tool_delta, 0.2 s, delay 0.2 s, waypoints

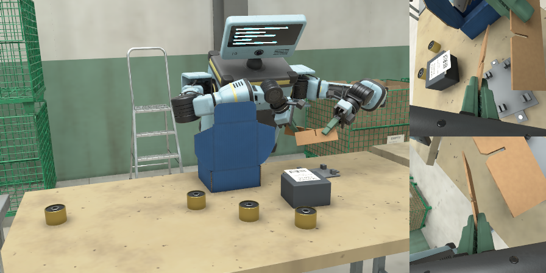R 337 346 1497, 52 77 38, -28 57 -77, 2. L 429 343 1418, -71 61 -35, 22 67 71, 3. Base. Camera 501, -1 24 97, 100 3 0

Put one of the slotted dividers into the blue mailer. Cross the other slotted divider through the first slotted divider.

R485466491515500545498 L524493485510500549497 B500500500
